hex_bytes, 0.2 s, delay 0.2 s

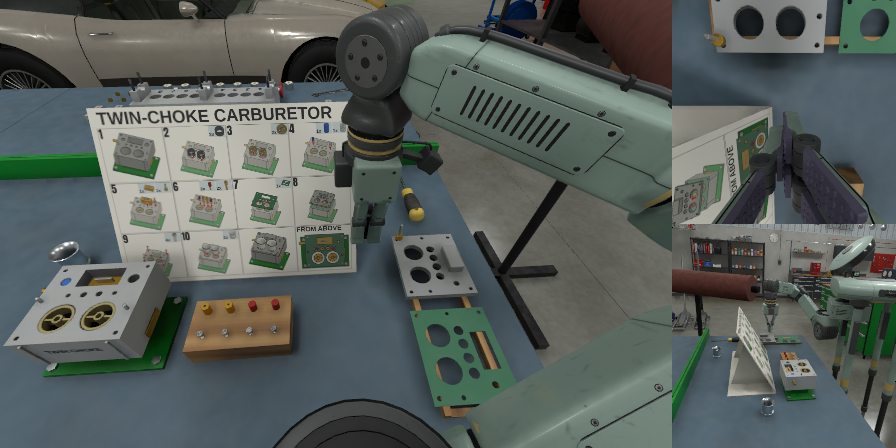R 45 324 308, 0 100 0, 6 0 -100, 0. Base. Head 13 45. Camera 1316, 0 70 71, 100 0 0

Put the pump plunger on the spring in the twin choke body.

8E46FE838800800800D99800800800800800
